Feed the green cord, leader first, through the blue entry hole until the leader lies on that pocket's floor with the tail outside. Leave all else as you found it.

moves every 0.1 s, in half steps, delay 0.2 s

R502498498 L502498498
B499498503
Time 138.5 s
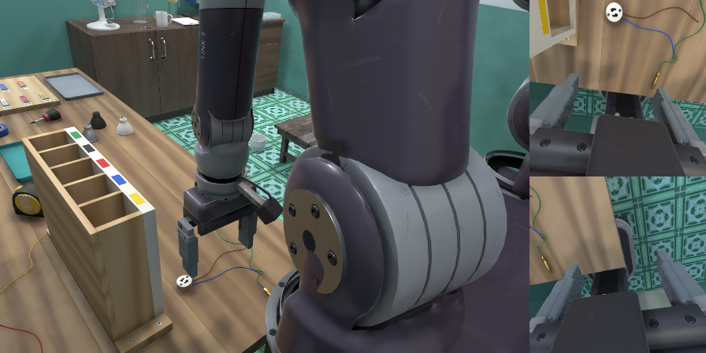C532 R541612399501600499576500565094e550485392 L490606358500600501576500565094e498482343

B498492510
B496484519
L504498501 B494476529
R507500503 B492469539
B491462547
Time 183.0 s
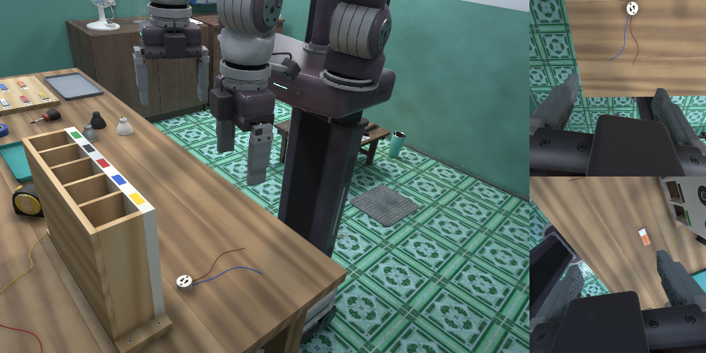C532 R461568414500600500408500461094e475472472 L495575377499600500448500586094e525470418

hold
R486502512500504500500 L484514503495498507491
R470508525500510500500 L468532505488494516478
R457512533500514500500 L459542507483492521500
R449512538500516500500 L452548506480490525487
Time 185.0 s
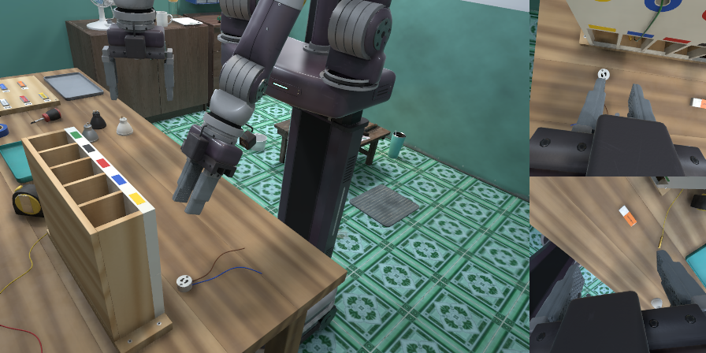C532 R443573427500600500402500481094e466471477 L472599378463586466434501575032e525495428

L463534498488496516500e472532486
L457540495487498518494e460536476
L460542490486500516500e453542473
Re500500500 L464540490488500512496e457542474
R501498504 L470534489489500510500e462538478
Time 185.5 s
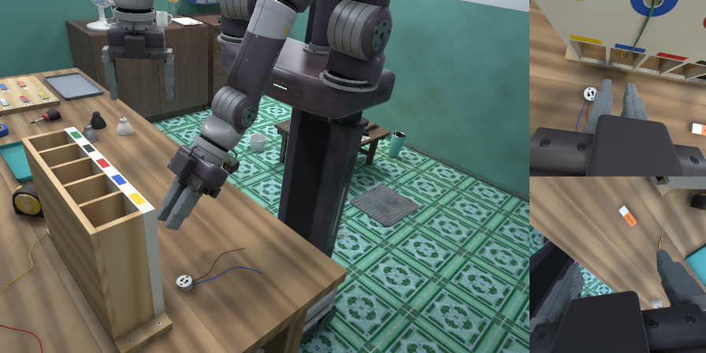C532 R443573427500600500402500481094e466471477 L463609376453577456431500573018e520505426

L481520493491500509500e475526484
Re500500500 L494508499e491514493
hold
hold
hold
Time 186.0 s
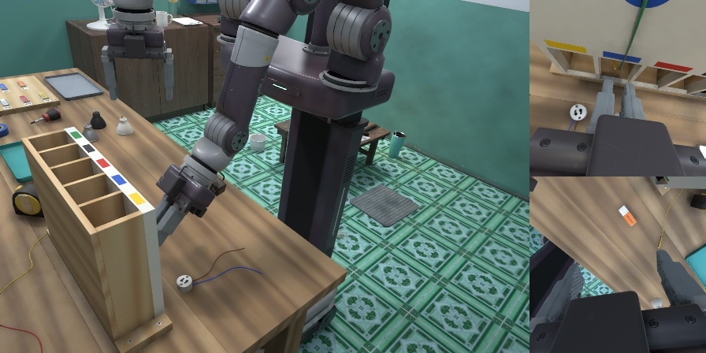C532 R443573427500600500402500481094e466471478 L457615374448570451431500573014e512513422

L491502493
L482506487
L481508483
L483508482
L483506484
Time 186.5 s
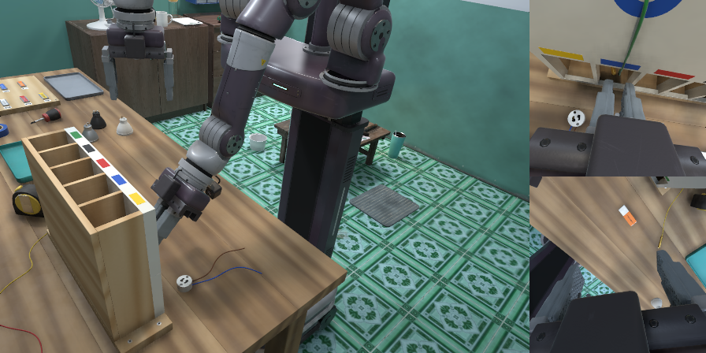C532 R443573427500600500402500481094e466471477 L455616371448570451431500573014e510514421

L484504488
L491500493
hold
hold
L500498502500500500486
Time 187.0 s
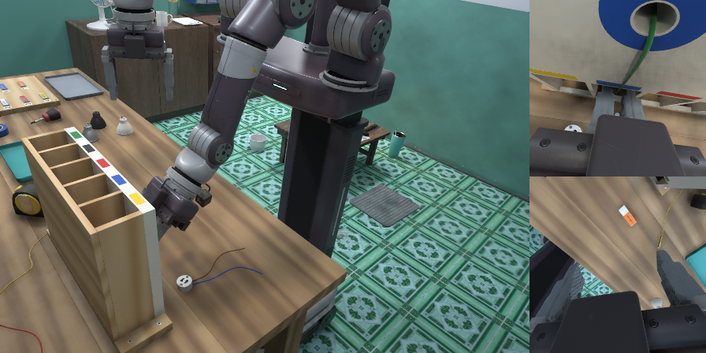C532 R443573427500600500402501481094e466471477 L451618368448570451431500573014e508518418

hold
hold
hold
hold
Re500500498 Le488492490
Re500498498 Le476484479
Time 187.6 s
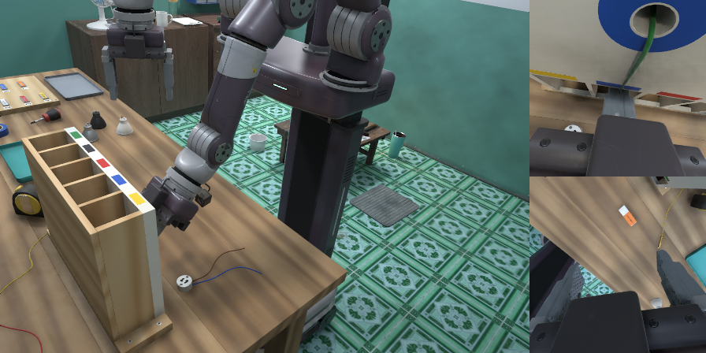C532 R443573427501600500402501481094e466471477 L451618368448571451431500573000e508518418

Re497500496 Le472482476
Re500500498 Le472484476
Re500502498 Le472486476
Re500502498 Le474488478
Re500502498 Le475490480
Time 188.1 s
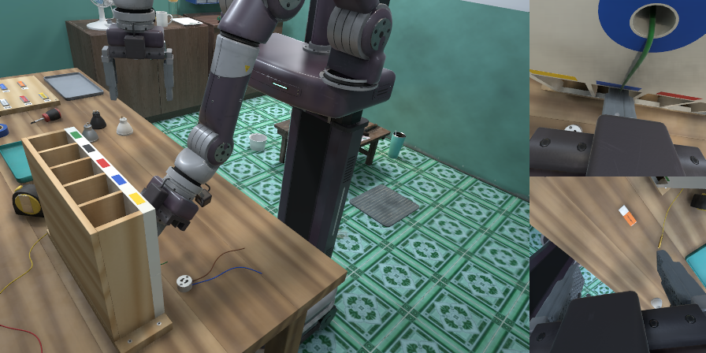C532 R443573427500600500402500481094e466471477 L451618368448570451431500573000e502514414

Re498502498 Le476492479
Re500502498 Le479492481
Re500502498 Le479494483
Re500502498 Le481496485
Re500502498 Le484496486
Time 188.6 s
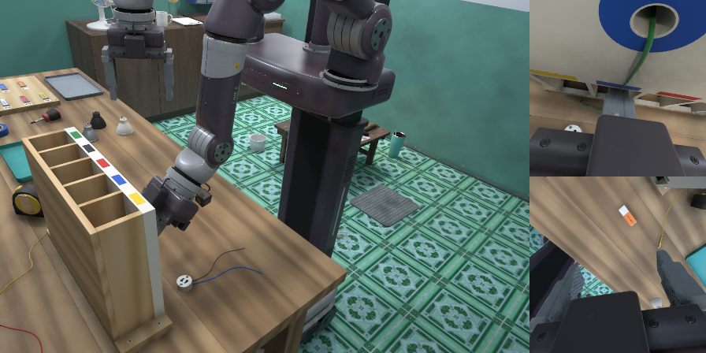C532 R443573428500600500402500481094e466471477 L451618368448571451431500573000e496511408

hold
Re498502500 Le490500489
hold
hold
L505496505503500495500
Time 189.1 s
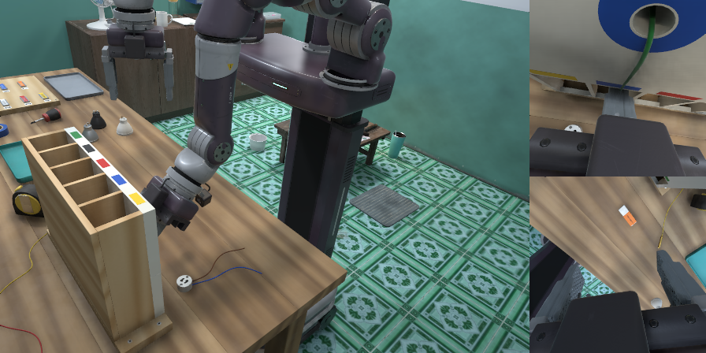C532 R443573428500600500402500481094e466471477 L451618368448571451431500573000e492510405

L519494517510500488500
L526490526517500481500
L529488528521500478500
L529488528521500478500
L528486526521500476500
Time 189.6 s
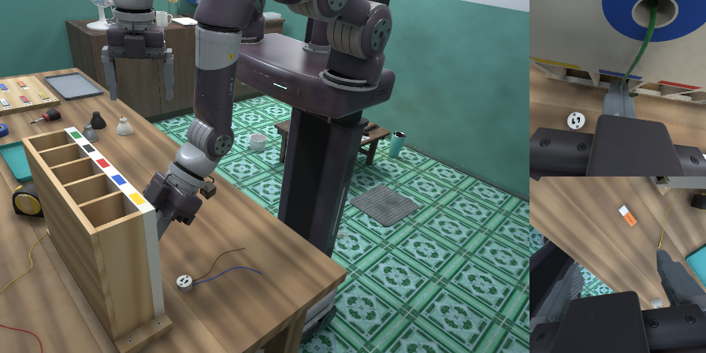C532 R443573427501600500402501481094e466471477 L454617371455578457431500573000e493505406

L526484524523500476500
L524482521521500476500
L513482520521502480500
L505482519518502487500
Re500500498 L514488510512500486500e511496508
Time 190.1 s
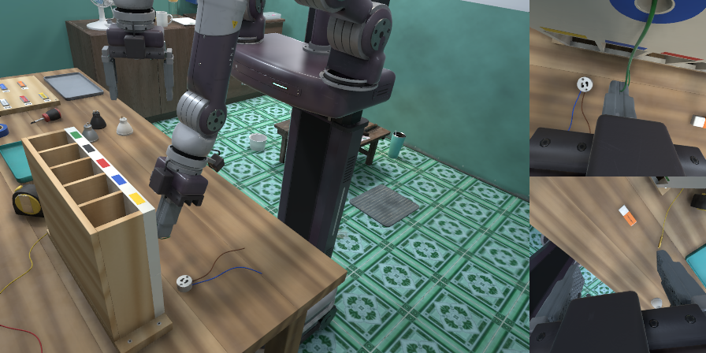C532 R443573428501600500402501481094e466471477 L462614377473593474431501573000e496496408

Re500500500 L517492505508498485500e509500509
L515488508508498487500
L514484514514500486500
L515484516516500483500
L507488509510500488500
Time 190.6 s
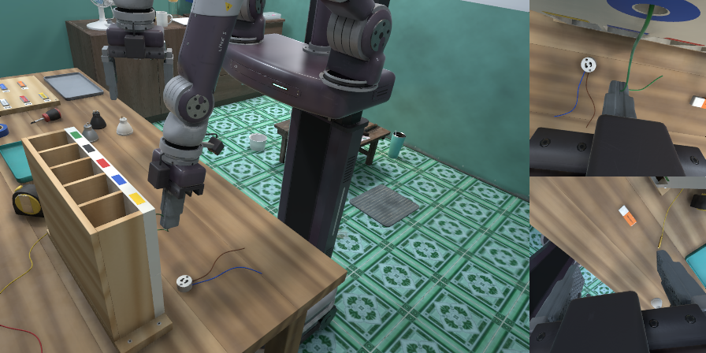C532 R443573427500600500402500481094e466471477 L465611380486598486431500573000e498493410

hold
L500498502
hold
hold
hold
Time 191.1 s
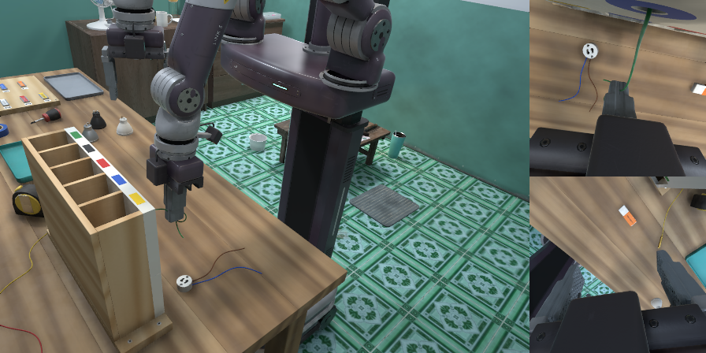C532 R443573427501600500402501481094e466471477 L467609382494600494432500573000e498493409

hold
hold
hold
hold
hold
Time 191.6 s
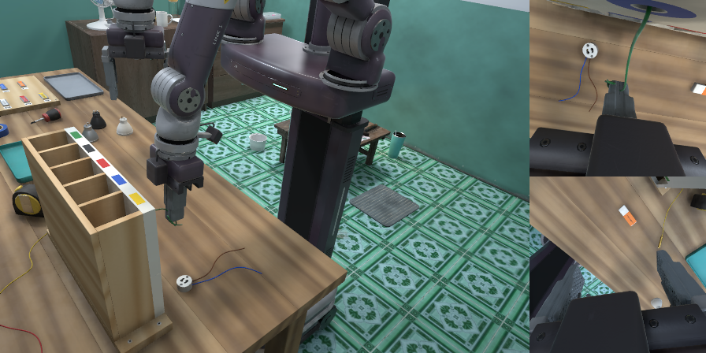C532 R443573427501600500402501481094e466471477 L467609382494600494432500573000e498493410

hold
hold
hold
hold
hold
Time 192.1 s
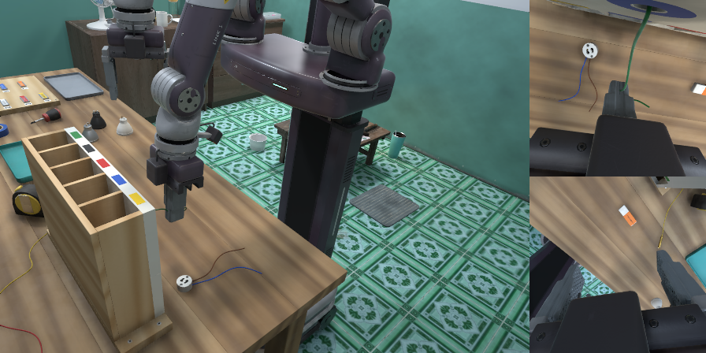C532 R443573427501600500402501481094e466471477 L467609382494600494432500573000e498493410

hold
hold
hold
hold
hold
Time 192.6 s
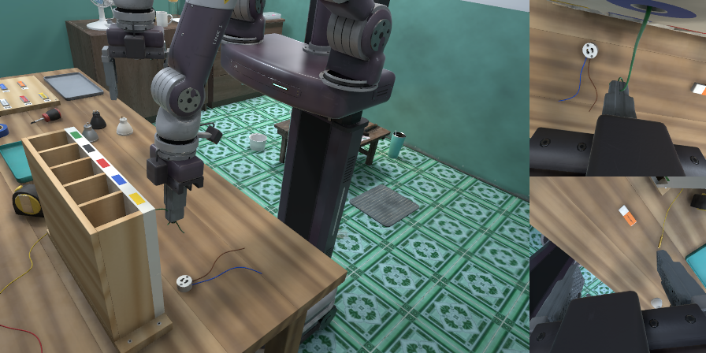C532 R443573427501600500402501481094e466471477 L467609382494600494432500573000e498493410

hold
hold
hold
hold
hold
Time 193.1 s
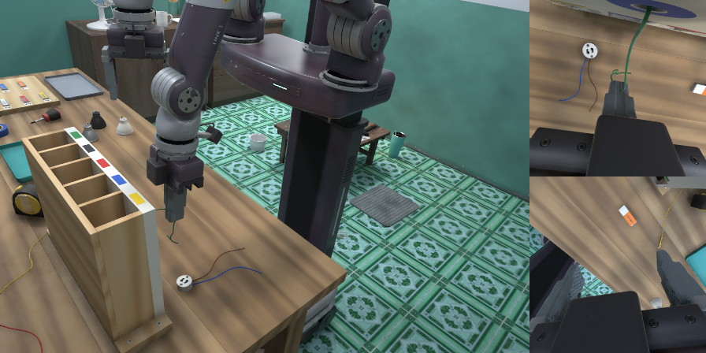C532 R443573427501600500402501481094e466471477 L467609382494600494432500573000e498493410

hold
hold
hold
hold
hold
